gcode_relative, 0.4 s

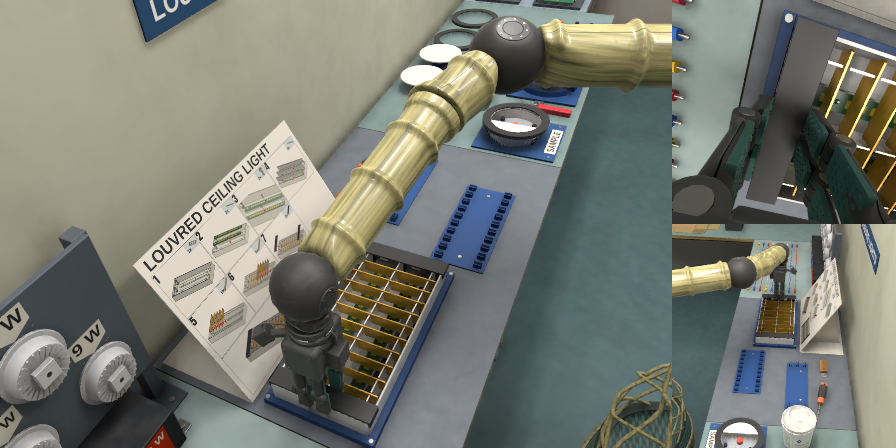R 754 325 65, 0 0 -100, -12 -99 0, 31. Camera 515 742 812, 31 -69 -66, -94 -34 -8

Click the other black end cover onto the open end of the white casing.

G91 G1 X-0.2 Y1.3 Z0.3 A0.0 B0.0 C0.1 S45.7
